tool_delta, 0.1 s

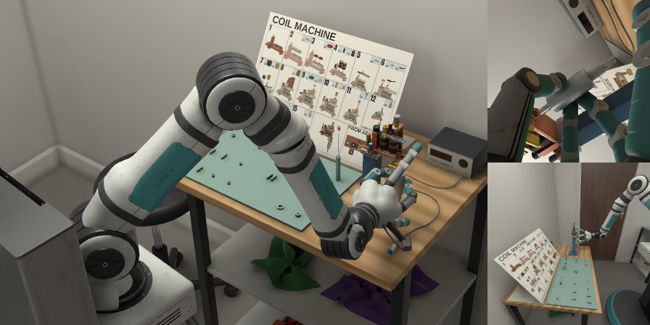R 258 1040 1322, 54 13 83, -83 -2 55, 16, tips 0 -18 147, 92 -30 144, 9 13 146, -7 13 147, -93 -31 144. Base. Camera 1162, -4 59 81, 100 6 0

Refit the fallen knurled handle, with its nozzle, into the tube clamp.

R498499504500500500485t500518489i500500500m492487492r508485490l500500500 B500500500
